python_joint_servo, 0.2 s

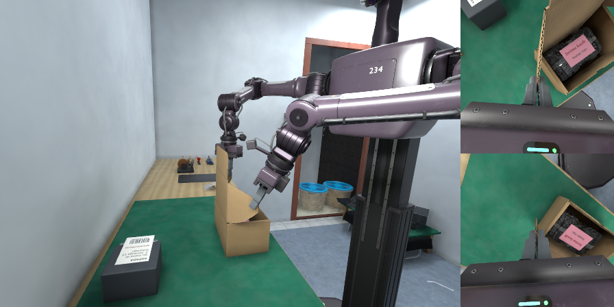R joints 97 65 -114 106 -73 -2 106, 438 -330 206, 0 0 -100, -40 92 0, 2. L joints 73 25 -88 95 -59 -22 96, 503 -42 201, 26 -35 -90, -81 -58 -1, 2. Torso joints 865. Base. Camera 823 403 442, -46 -87 -18, -88 47 3
right.servo_j([1.702, 1.140, -1.982, 1.844, -1.271, -0.029, 1.846])
right.gripper.move(0.002)
left.servo_j([1.266, 0.433, -1.542, 1.660, -1.024, -0.378, 1.675])
left.gripper.move(0.002)
torso.move(0.865)
base.move(0.000, 0.000, 0.000)

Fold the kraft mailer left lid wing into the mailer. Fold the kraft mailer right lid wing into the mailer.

right.servo_j([1.716, 1.129, -1.987, 1.873, -1.277, -0.027, 2.034])
right.gripper.move(0.000)
left.servo_j([1.249, 0.396, -1.526, 1.702, -1.073, -0.492, 1.889])
left.gripper.move(0.000)
torso.move(0.861)
